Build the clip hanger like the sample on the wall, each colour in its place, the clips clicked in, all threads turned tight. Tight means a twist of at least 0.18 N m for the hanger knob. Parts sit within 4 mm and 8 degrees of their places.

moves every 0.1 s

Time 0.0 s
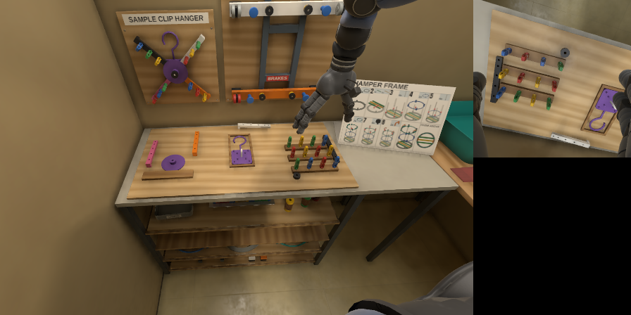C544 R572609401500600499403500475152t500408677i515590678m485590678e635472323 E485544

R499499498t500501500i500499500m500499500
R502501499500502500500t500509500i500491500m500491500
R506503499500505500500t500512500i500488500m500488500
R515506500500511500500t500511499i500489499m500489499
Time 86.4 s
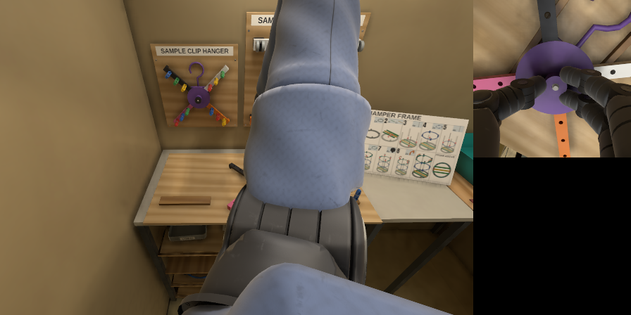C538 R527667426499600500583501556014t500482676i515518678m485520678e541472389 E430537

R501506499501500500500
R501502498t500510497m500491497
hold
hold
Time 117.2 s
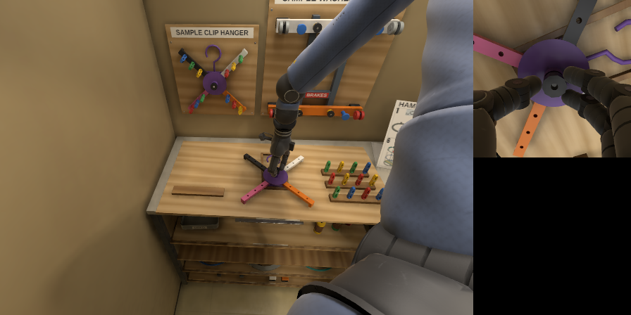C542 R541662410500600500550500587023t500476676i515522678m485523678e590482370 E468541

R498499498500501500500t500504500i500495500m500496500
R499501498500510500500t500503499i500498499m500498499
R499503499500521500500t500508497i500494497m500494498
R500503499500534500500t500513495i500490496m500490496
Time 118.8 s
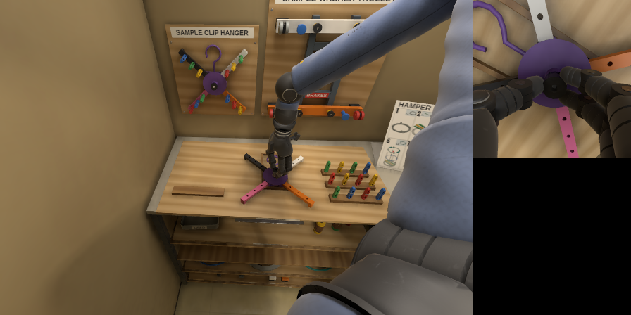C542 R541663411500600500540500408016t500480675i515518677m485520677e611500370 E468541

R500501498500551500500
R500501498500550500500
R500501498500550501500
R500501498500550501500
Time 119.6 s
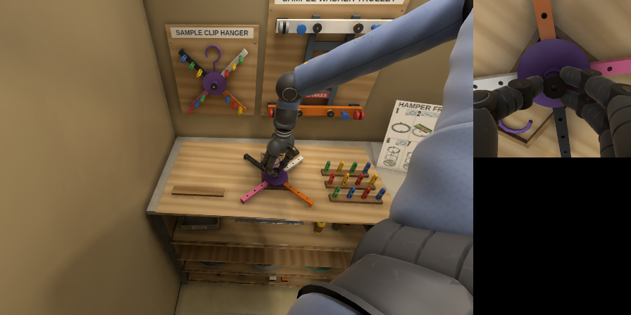C542 R541663411500600500408500460016t500480675i515518677m485520677e620511369 E468541

R499501498500548501500
R499501498500548501500
R499501498500549500500
R499501498500549500500e502517505
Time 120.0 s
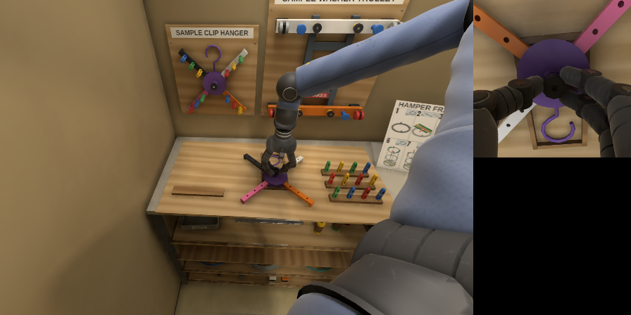C542 R541664411500600500405500531016t500480675i515518677m485520677e623516369 E468541

R499501498500548500500
R499501498500548500500
R499501498500549500500
R499501498500548501500
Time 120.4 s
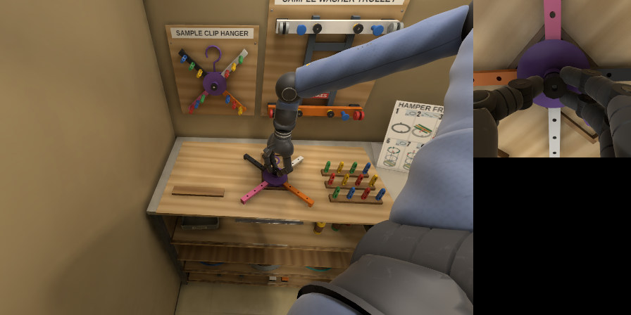C542 R541664411500600500449500586016t500480675i515518677m485520677e625520369 E468541

R499501498500545501500e502515503
R500501498500538500500
R500500498500527500500t500507498i500495499m500494499
R499499498500513500500t500501500i500499500m500499500
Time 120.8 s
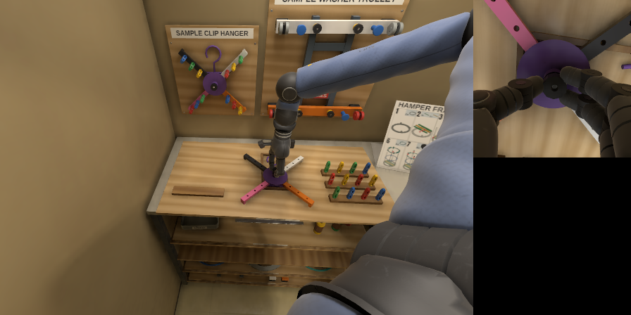C542 R541664411500600500502500600017t500480675i515519677m485520677e627523368 E468541

R499498498t500499500i500501500m500501500
Rt500498500i500502500m500502500
Rt500497499i500503499m500503499
Rt500495500i500506500m500505500
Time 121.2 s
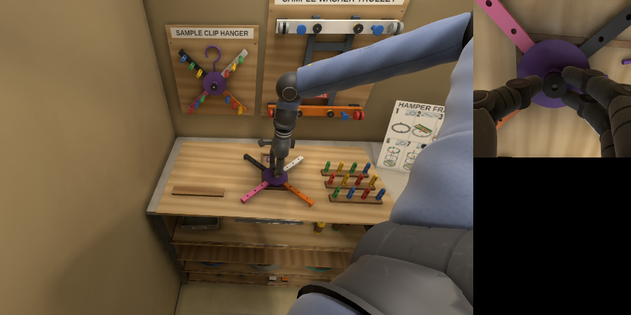C542 R541664410500600500505500600022t500477676i515521677m485522677e627523368 E468541

Rt500495500i500507500m500506500
Rt500496501i500505501m500504501
hold
R500499498500496500500
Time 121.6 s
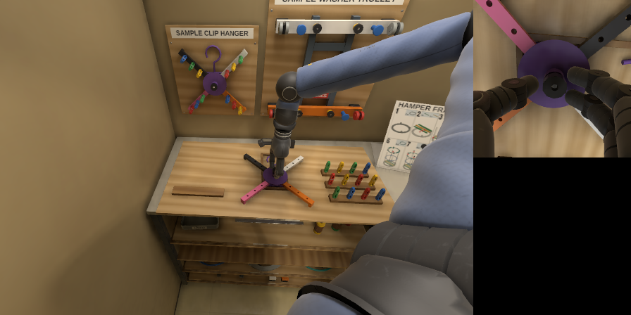C542 R541664410500600500505500600033t500472676i515527678m485528678e627523368 E468541

R500498498500485500500
R499498499500473500500t500499500
R499498499500462499500e488489506
R500499499500455499500
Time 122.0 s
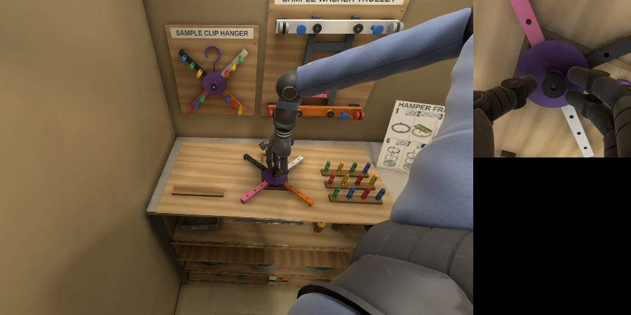C542 R541663411500600500468500595034t500471676i515527678m485528678e625520368 E468541

R500499499500452500500
R501499499500452500500
R501500498500452500500
R500500498501453500500
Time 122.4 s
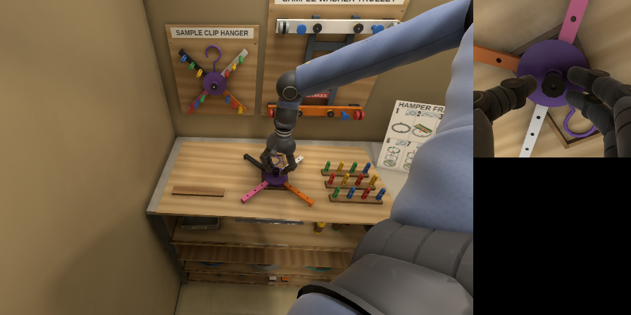C542 R541663411500600499413500550034t500471676i515527678m485528678e622515369 E468541

R499499499501453500500e489496506
R499499499500452499500
R499499499500452499500
R499500500501452500500
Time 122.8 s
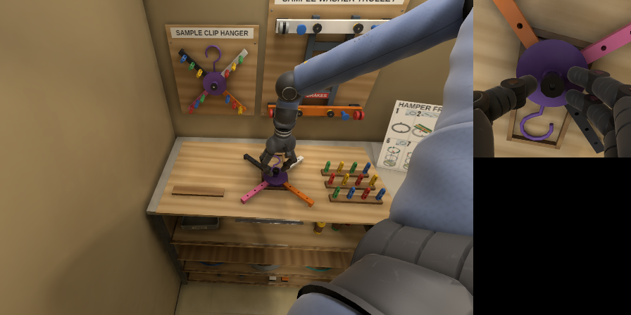C542 R541663411500600500402500480034t500471676i515527678m485528678e618509369 E468541

R500500499501453500500e489498506
R500499499500452500500
R499499499500452499500
R498499499500452499500
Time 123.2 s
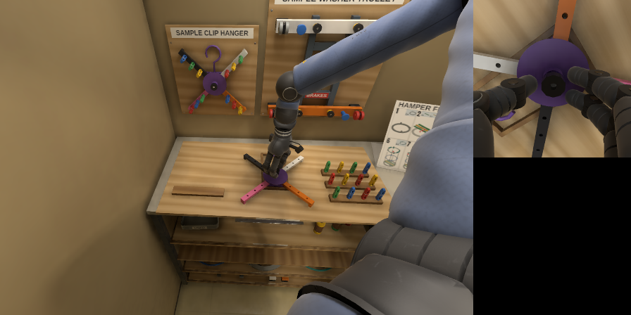C542 R541663411500600500433500426034t500471676i515527678m485528678e614504370 E468541

R498499498500451500500
R498499498501450500500
R499499498501450500500
R499499498500450500500
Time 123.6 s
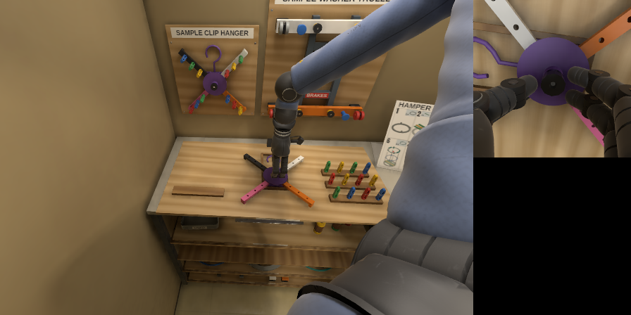C542 R541663411500600500510500400034t500471676i515527678m485528678e609498370 E468541

R499500498500450500500
R498500498500450500500
R498499498501450500500
R499499497501450500500
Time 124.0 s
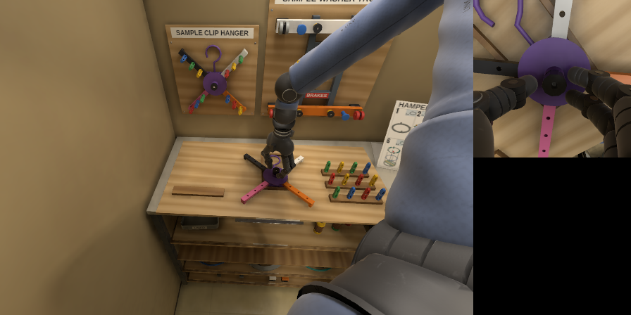C542 R540663411500600500576500434034t500471676i515527678m485528678e602491370 E468541

R499499497500450500500
R499500497500450500500
R499500498501450500500
R500499498501450500500
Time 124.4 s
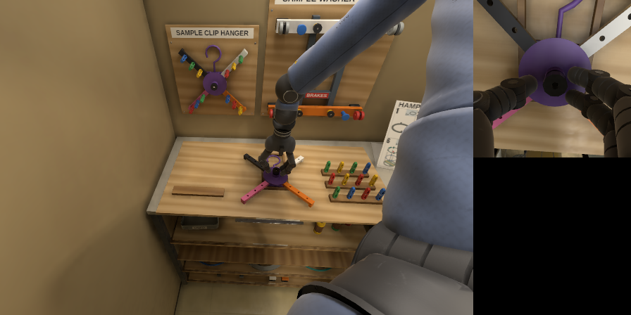C542 R540663411500600500600500495034t500471676i515527678m485528678e594486371 E468541

R500499498500450499500
R499499498500450499500
R500500497500452500500t500505500i500495500m500495500e484503508
R500499497500460500500e503513507
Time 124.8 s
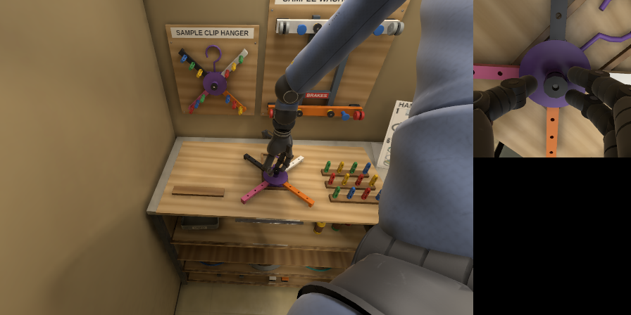C542 R541663411500600500571500571032t500472676i515527678m485527678e586480371 E468541

R501499498500471500500i500495500m500495500
R500500499500485500500t500505500i500495500m500499500e502514509
R499500499i500495500m500501500
Rt500505500i500501500
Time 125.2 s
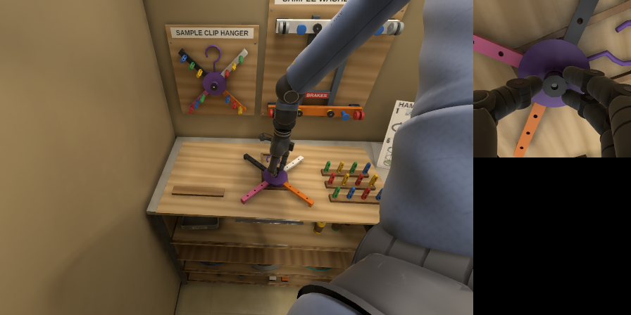C542 R541663411500600500549500587023t500477676i515522678m485523678e588482371 E468541

R499500498500503500500t500503499i500497499m500496499
R499502498500513500500t500508497i500492497m500492498
R499504499500525500500t500512495i500487496m500488497
R499503499500537500500t500512495i500488496m500489497
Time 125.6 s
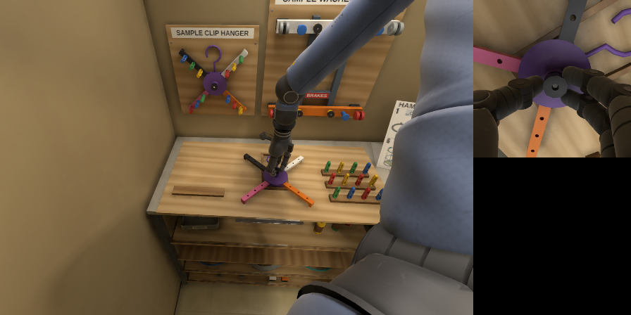C542 R541663411500600500560500580019t500479676i515521678m485522678e591483371 E468541

R500502499500546500500t500513495i500488496m500489497
R500502499500550501500
R500502499500551500500
R500502499500551500500
